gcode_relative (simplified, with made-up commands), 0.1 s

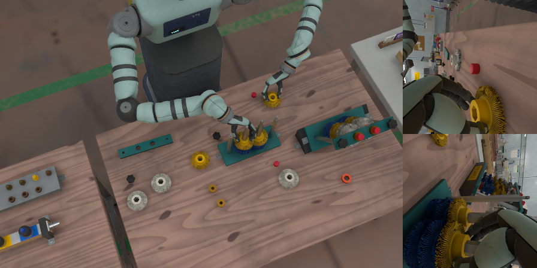R 604 36 100, 59 -8 -81, 21 98 6, 31, tips 14 22 105, 18 64 106, 3 67 105. L 458 243 26, 57 -13 -81, 15 99 -6, 31, tips 13 -22 106, 18 -64 106, 3 -67 105. Base. Camera 1094 -308 1525, -37 13 -92, 37 93 -1

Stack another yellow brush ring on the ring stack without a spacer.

T1 G91 G1 X0.0 Y0.0 Z0.0 A0.0 B0.0 C0.0 S16.1
T2 G91 G1 X0.0 Y0.0 Z0.0 A0.0 B0.0 C0.0 S16.4
